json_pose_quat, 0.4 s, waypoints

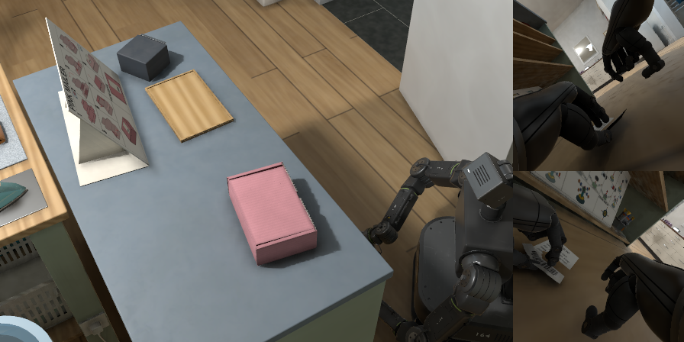R 477 -145 44, 24 -2 -97, 97 -10 24, 29, tips 13 11 91, 13 68 92, 5 37 63, -8 34 55, -18 33 50. L 499 -61 23, 41 -54 -74, -60 45 -66, 9, tips 12 -21 104, 19 -42 104, 5 -43 104, -8 -34 54, -18 -33 49. Base. Camera 454 1265 2089, 17 -64 -75, -98 -21 -5
{"right": {"position": [0.477, -0.145, 0.044], "rotation": [0.089, 0.737, 0.665, 0.081], "gripper": 0.029, "thumb": [0.013, 0.011, 0.091], "index": [0.013, 0.068, 0.092], "middle": [0.005, 0.037, 0.063], "ring": [-0.008, 0.034, 0.055], "little": [-0.018, 0.033, 0.050]}, "left": {"position": [0.499, -0.061, 0.023], "rotation": [0.080, -0.387, 0.848, -0.353], "gripper": 0.009, "thumb": [0.012, -0.021, 0.104], "index": [0.019, -0.042, 0.104], "middle": [0.005, -0.043, 0.104], "ring": [-0.008, -0.034, 0.054], "little": [-0.018, -0.033, 0.049]}, "base": [0.000, 0.000, 0.000]}

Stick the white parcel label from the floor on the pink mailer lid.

{"right": {"gripper": 0.028, "thumb": [0.013, 0.012, 0.090], "index": [0.012, 0.068, 0.092]}, "left": {"position": [0.500, -0.062, 0.024], "gripper": 0.000, "thumb": [0.014, -0.031, 0.102], "index": [0.019, -0.041, 0.104], "middle": [0.005, -0.041, 0.104], "ring": [-0.008, -0.034, 0.051], "little": [-0.017, -0.033, 0.046]}}
